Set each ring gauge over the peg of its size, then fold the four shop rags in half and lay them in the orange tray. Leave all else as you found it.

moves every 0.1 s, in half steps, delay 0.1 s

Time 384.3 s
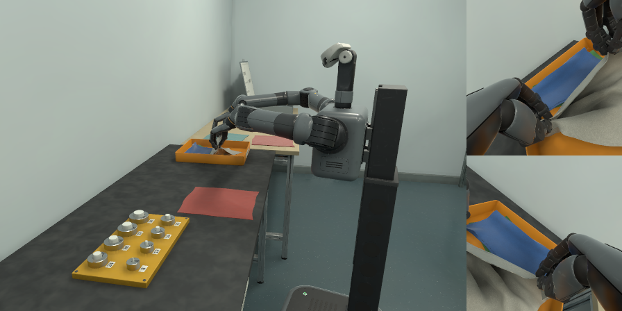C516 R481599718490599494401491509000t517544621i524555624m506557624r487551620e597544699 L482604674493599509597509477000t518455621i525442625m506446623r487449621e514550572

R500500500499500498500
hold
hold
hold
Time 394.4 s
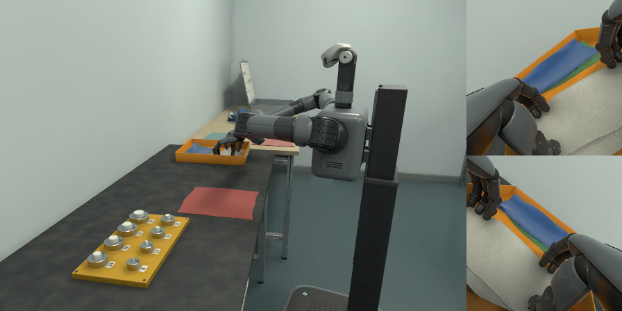C516 R499617713482598495402483511049t517512623i526578624m506578625r485578621e616545701 L489617673485598511595517476049t517488623i526423625m506422625r485422621e514556572

R494504502t500490499i501506500m500506500r499506500 L494502502t499509500i501494500m500494500r499494500
R494504502t500493500i500503500m500503500r500504500e494498500 L494502502t500506500i500497500m500497500r500497500
R494504502t499491499i500505500m500506500r500505500e494496500 L494502502t500509500i501494500m500493500r499494500
R494504502i500504500m500505500r500504500 L494502502t500506500i500497500r500497500
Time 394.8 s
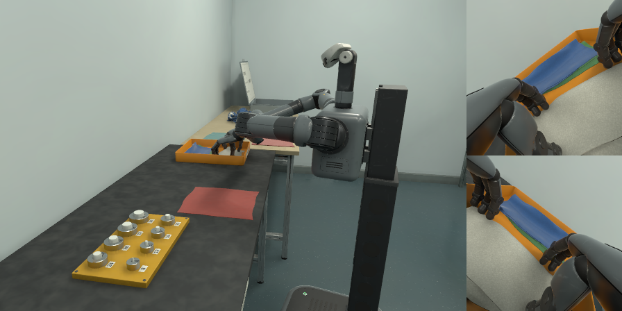C516 R498617713482598495402483510062t517505623i527583624m506583625r484584621e615545701 L488617673485598511596517476060t517493623i527417625m506418625r484417621e514556572

R496504501t500492499i501506500m500506500r500505500 L494502502t500509499i501494500m500493500r499494500
R496504501t500494500m500504500r500505500 L495502504t500506499m500496500
R494502502t500494500i500505500m500504500r500505500 L495502504t500508499i501494500m500495500r499494500
R494502502t500495500i500504500m500504500r500504500 L494502502i500495500m500496500r500495500
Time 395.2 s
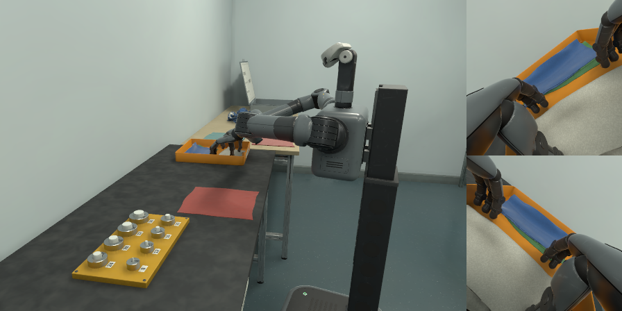C516 R497617713482598495402483510075t517498623i527589625m506589625r484589621e613545701 L487617674485598511596517476073t517501623i527412625m506411625r484411621e514556572

R494502502t500495500i500505500m500505500r500504500 L494502502t500506500i500495500m500495500r500495500
R494502502r500503500 L494502502
Rt500499500 Lt500502500
R499502502t500501500 Lt500499500
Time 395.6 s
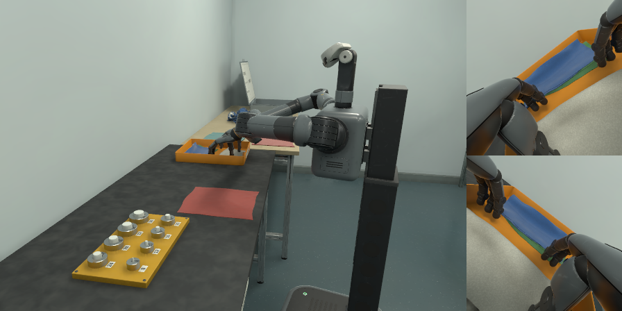C516 R496617713483598495402483510085t517493623i528594625m506595625r483594621e612546701 L485617674485598511596517476085t517507623i528406625m506405625r483406621e514556572

Rt500502500 Lt500498500
Rt500503500 Lt500497500
Rt500504501 L498502501
R492502502t500505501 L496502501t500496501
R487502504t500505501 Lt500496501
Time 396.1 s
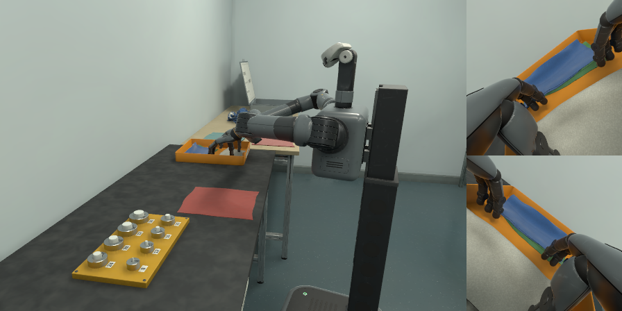C516 R496617713483598495402483511084t517494623i528595625m506595625r483595621e612546701 L485617674485598511596517476084t517505623i528406625m506405625r483405621e514556572

R482502503t500505501 L494502502t500496501
R482502503t500505500 Lt500496501
Rt500505500 L496502501t500496501
hold
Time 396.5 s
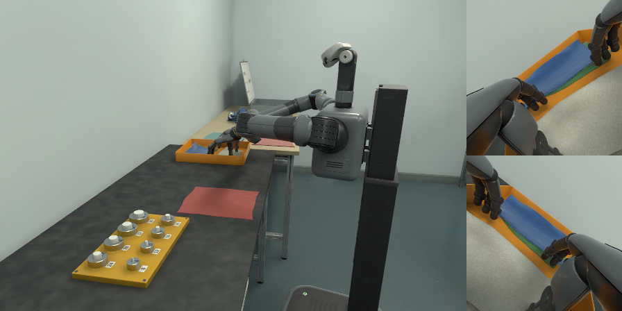C516 R493617714483598495402483511081t517497624i528595625m506595625r483595621e609546701 L485617674485598511596517476081t517503623i528406625m506405625r483405621e514556572

R498502501
Lt500497500
Rt499501501 L498500501
R498492501t499500501 L498490501
R498480501 L498478501t500499500
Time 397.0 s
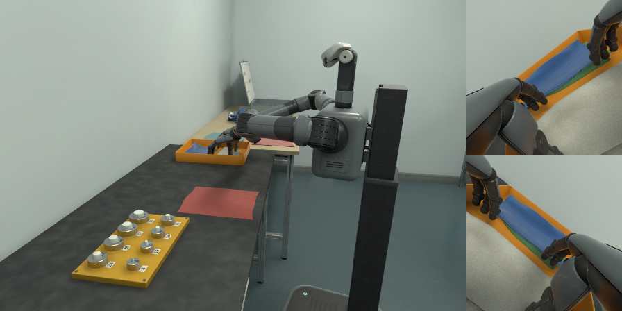C516 R492617714482598495402483511078t517500623i528595625m506595625r483595621e609547701 L485617674485598511596517476079t517500624i528406625m506405625r483405621e514556572

R501468502t500499500 L500462500t500501500e496476499
R500460500500500500500 L501452498t500503500i500499500r500499500e496468495
R496466501498500492500t501498499 L501454496499500498500
R490480503498500484500 L496466495499500496500t500503500i500498500m500498500r500498500
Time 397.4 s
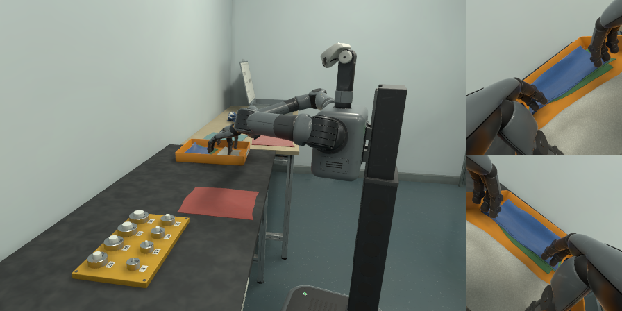C516 R492611714483598495402483511079t516500624i528595625m506595625r483595621e610545701 L484610674485598511595517476079t517500624i528405625m506405625r483405621e514552572

R488492501498500478500 L496474495498500494500
R488496501497500476500 L496476493498500492500t500502500i500498500m500498500r500498500
R490496501497500476500 L497474490498500492500
R490496503499500475500 L497474490498500492500t500502500i500498500m500498500r500498500
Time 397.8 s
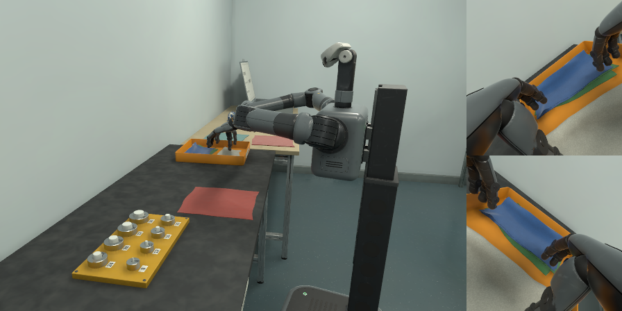C516 R490608715497600493401498511080t517498623i528595625m506595625r483595621e603544700 L484603673489599510596513476084t517503624i528403625m506403625r483403622e513549570

R488496503499500473500 L497476490498500492500i500499500
R488498501497500474500 L497476490498500492500t500502500i500499500m500498500r500498499
R488498501497500476500 L496478493498500494500
R490500503498500478500 L498480494498500494500i500499500
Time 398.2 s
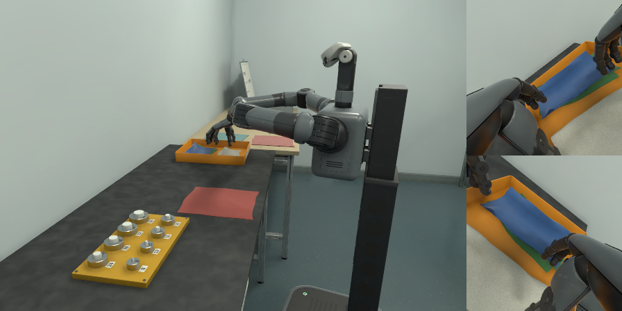C516 R489608715519598491403520510080t517498623i528595625m506595625r483595621e588545696 L484597671495600509597507475089t516506624i528401625m506401625r483401621e511546568

R492498502500500484500 L498484494r500499500
R496498499499500490500 L499488496499500496500
R498500501500500494500 L499492498
hold
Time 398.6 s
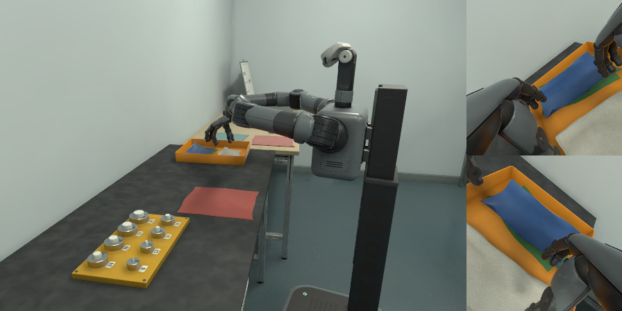C516 R487607715529595490405530510080t517498623i528595625m506595625r483595621e582546693 L483594670498600508597504475090t516506624i528400625m506401625r483400621e511545567

R500500500
hold
hold
R500508500
R500518500
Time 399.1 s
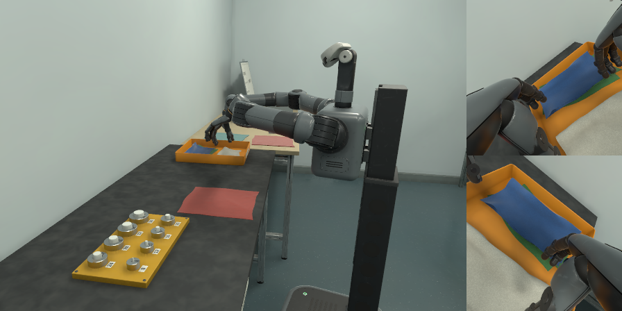C516 R487607716530595490406531510080t517498623i528595625m506595625r483595621e581546693 L483594670499600508597503475090t516506624i528400625m506401625r483400621e511545567

R498524499e495504497
R498524501 Le502492499
R500522500
R500520500
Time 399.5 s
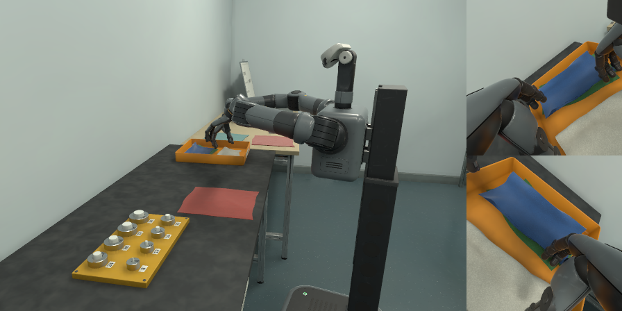C516 R487613716530595490406531510080t517498623i528595625m506595625r483595621e581547693 L483594670499600508597503475090t516506624i528400625m506401625r483400621e511544567

R500512500 L502500499
hold
hold
hold
R499500502
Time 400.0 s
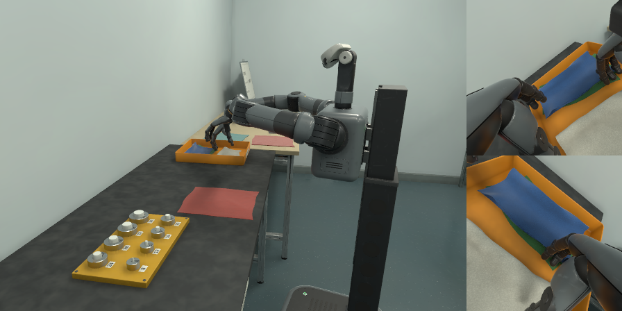C516 R487615716530595490405531510080t517498623i528595625m506595625r483595621e580549693 L483594670499600508597503475090t516506624i528400625m506401625r483400621e512544567

R498500507
R496500509
R495500512
R494500514
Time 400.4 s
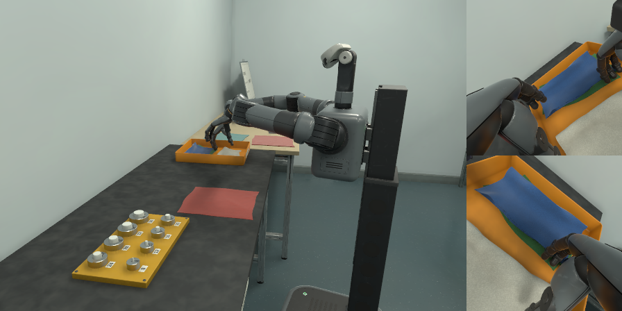C516 R486615717530595490405531510080t517498623i528595625m506595625r483595621e579549692 L483594670499600508597503475090t516506624i528400625m506401625r483400621e512544567

R495500512
R496500507
R498500507
hold
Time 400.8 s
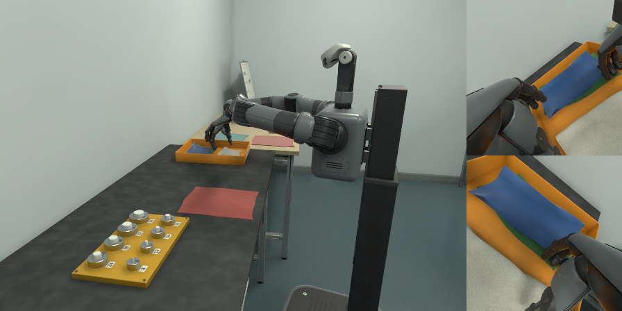C516 R485615720530595490405531510080t517498623i528595625m506595625r483595621e577550691 L483594670499600508597503475090t516506624i528400625m506401625r483400621e512544567

hold
R500500500
hold
R500498500
R502486499
R504472499r500501500
R507460496499500504500
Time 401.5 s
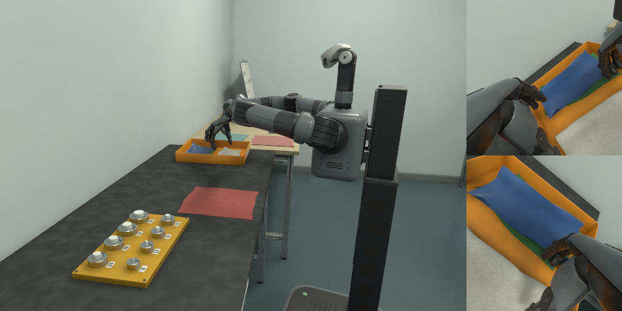C516 R486613720530595490406531510080t517498623i528595625m506595625r483595621e577549691 L483594670499600508597503475090t516506624i528400625m506401625r483400621e512544567

R510454491501500510500t500498500i500502500m500502500r500502500
R511454489502500516500e556470524
R515460486502500522500e563468526
R517466485503500524500t500498500i500502500m500502500r500502500
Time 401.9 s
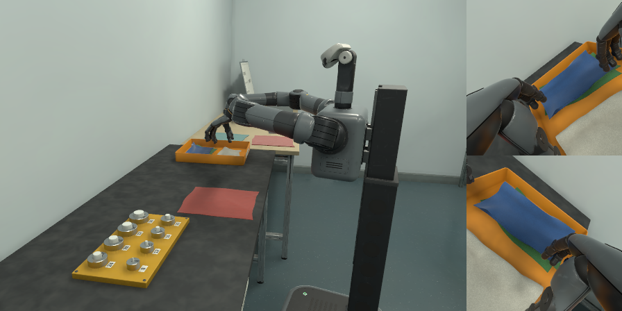C516 R487605718523597491404524511083t517497623i528596625m506597625r483596621e584545694 L483594670499600508597503475090t516506624i528400625m506401625r483400621e511544567

R516468483503500524500m500502500r500502500
R514468484503500524500t500498500i500502500m500502500r500503500
R515472486502500522500m500502500
R511478489500500516500i500501500
